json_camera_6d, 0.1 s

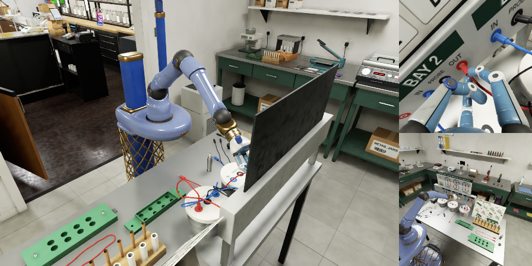R 208 142 903, 46 80 -37, -64 60 48, 20, tips 0 28 102, 10 8 145, -8 10 144. Base. Camera 794, 2 -86 -51
{"arm": {"position": [0.208, 0.142, 0.903], "rotation": [-0.609, -0.016, -0.793, -0.643, 0.596, 0.481], "gripper": 0.020, "thumb": [0.000, 0.028, 0.102], "index": [0.010, 0.008, 0.145], "middle": [-0.008, 0.010, 0.144]}, "base": [0.000, 0.000, 0.000]}

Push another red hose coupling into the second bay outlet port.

{"arm": {"position": [0.218, 0.144, 0.898], "rotation": [-0.607, -0.017, -0.794, -0.643, 0.598, 0.479], "gripper": 0.007, "thumb": [0.000, 0.028, 0.100], "index": [0.001, 0.004, 0.141], "middle": [0.003, 0.007, 0.139]}, "base": [0.000, 0.000, 0.000]}
